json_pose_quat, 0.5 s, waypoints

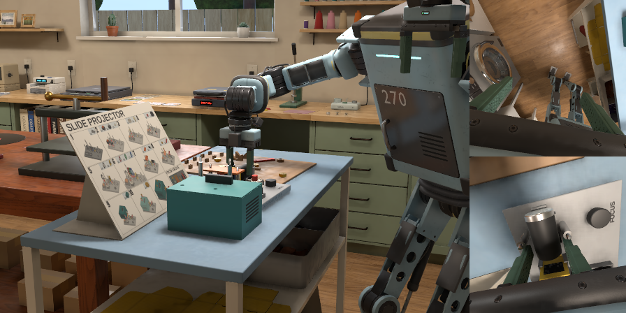R 445 -310 869, 1 0 -100, -62 78 0, 50. L 333 313 1198, 0 0 -100, 15 -99 0, 110. Base. Camera 1175 1206 1282, -42 -88 -22, -90 43 0
{"right": {"position": [0.445, -0.310, 0.869], "rotation": [0.004, -0.331, 0.944, 0.001], "gripper": 0.050}, "left": {"position": [0.333, 0.313, 1.198], "rotation": [0.001, 0.997, 0.074, -0.001], "gripper": 0.110}, "base": [0.000, 0.000, 0.000]}

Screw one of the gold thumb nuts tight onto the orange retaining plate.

{"right": {"position": [0.438, -0.347, 0.919], "rotation": [0.005, -0.331, 0.944, 0.001]}}
